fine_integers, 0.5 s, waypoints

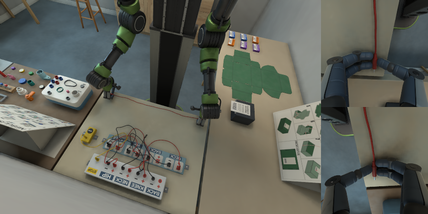R 192 -300 -3, 0 0 -100, 100 1 0, 7, tips 0 -13 126, 12 11 129, -12 11 129. L 195 290 -3, 0 1 -100, -100 3 0, 8, tips 0 13 126, 12 -11 129, -12 -11 129. Base. Camera 671 124 810, -52 -10 -85, -28 96 6
19180,-29986,-265,22145,22278,-14,664,0,-1294,12632,1152,1058,12885,-1152,1102,12888,19464,28965,-271,-21794,22539,24,760,0,1339,12621,1151,-1144,12881,-1151,-1118,12894,0,0,0

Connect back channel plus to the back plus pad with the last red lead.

19272,-29966,-1001,22148,22281,-3,643,0,-1286,12754,1152,873,12917,-1152,874,12969,19550,28924,-1189,-21800,22529,18,960,0,1494,12887,1152,-1098,13060,-1151,-1073,13071,-19,57,10
